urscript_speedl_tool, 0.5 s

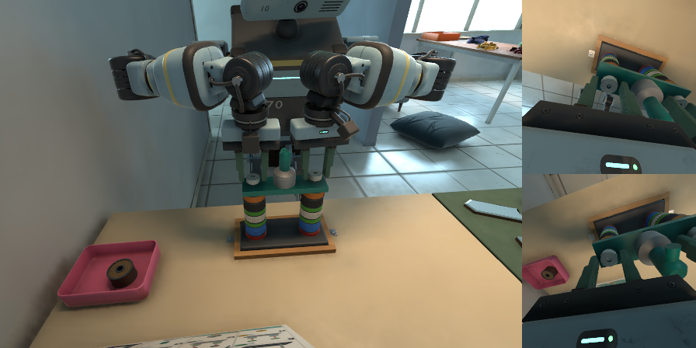R -25 308 457, -1 100 0, 100 1 2, 39. L 114 310 465, 1 100 -1, -99 1 -13, 39. Base. Camera 511, -1 56 83, 100 2 0

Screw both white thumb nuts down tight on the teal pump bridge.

speedl(in_tool([0.000, 0.000, 0.001, 0.00, 0.00, 0.35]), a=5) # right
rq_move(214) # right
speedl(in_tool([0.001, -0.001, 0.002, -0.01, 0.00, 0.36]), a=5) # left
rq_move(214) # left
set_base([0.000, 0.000, 0.000])
